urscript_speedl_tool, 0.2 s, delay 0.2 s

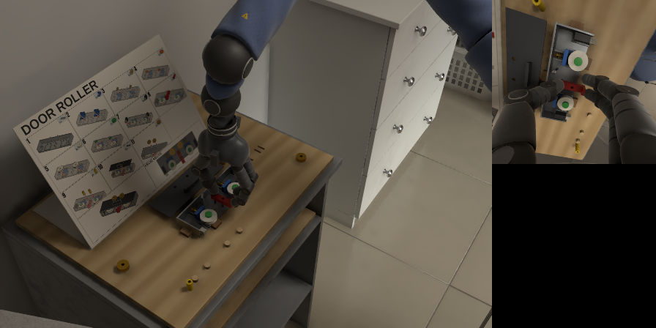R -46 956 913, 1 100 2, 92 0 -39, 33, tips 0 -30 177, 15 22 177, -15 30 178. Base. Camera 1023, 0 69 72, 100 0 0

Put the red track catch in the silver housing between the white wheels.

speedl(in_tool([0.000, 0.000, 0.000, 0.00, 0.00, 0.00]), a=5)
rq_move(224)
set_thumb([0.000, 0.000, 0.000])
set_index([0.000, 0.000, 0.000])
set_middle([0.000, 0.000, 0.000])
set_base([0.000, 0.000, 0.00])
